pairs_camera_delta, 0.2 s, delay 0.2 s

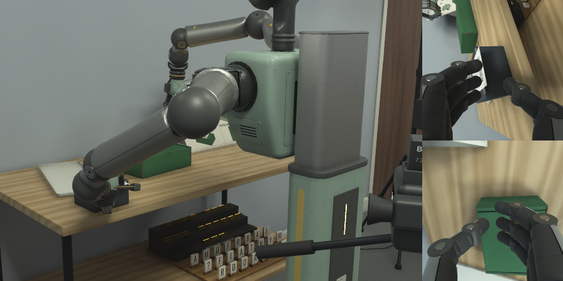R -139 -92 2058, -8 96 28, 75 24 -62, 8, tips 0 -14 144, 23 12 146, 0 12 147, -23 12 147. L -266 137 1453, 4 16 99, -4 99 -15, 28, tips 0 23 145, 23 -22 147, 0 -22 147, -23 -22 147. Base. Camera 1302, 1 -97 -22

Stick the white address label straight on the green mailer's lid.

R: position x=+0 y=+0 z=+0 grip=+1 thumb thumb_x=+0 thumb_y=+0 thumb_z=+0 index index_x=+0 index_y=+1 index_z=+0 middle middle_x=+0 middle_y=+0 middle_z=+0 ring ring_x=+0 ring_y=+0 ring_z=+0 | L: position x=+1 y=-6 z=+31 rotation rx=+0.0 ry=+0.1 rz=+0.1 thumb thumb_x=+0 thumb_y=+0 thumb_z=+0 index index_x=+0 index_y=+0 index_z=+0 middle middle_x=+0 middle_y=+0 middle_z=+0 ring ring_x=+0 ring_y=+0 ring_z=+0 | base forward=+0 left=+0 turn_left=+0.0
